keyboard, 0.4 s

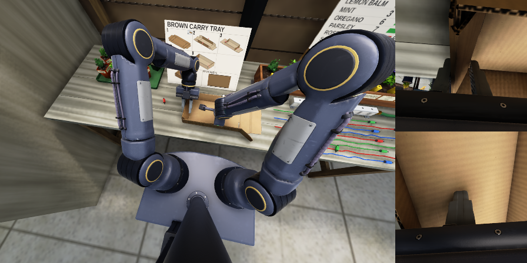R 115 627 354, 7 93 36, 17 -37 91, 0. L -59 608 383, -11 81 -57, 98 1 -18, 25. Base. Camera 642, 0 92 39, 100 0 0

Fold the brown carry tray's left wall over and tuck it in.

L> a3 r2 w1 k2 x15
